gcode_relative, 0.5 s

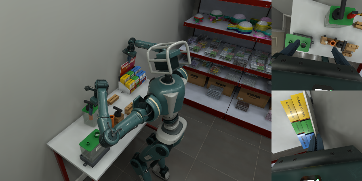R 592 -358 257, 16 0 -99, 99 1 16, 3. L 324 361 323, 26 0 -97, 1 -100 0, 110. Base. Camera -382 1009 1170, 43 -67 -60, -83 -56 3

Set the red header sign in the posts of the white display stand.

T1 G91 G1 X9.6 Y0.1 Z-2.2 A0.0 B-6.5 C-0.1 S18.4
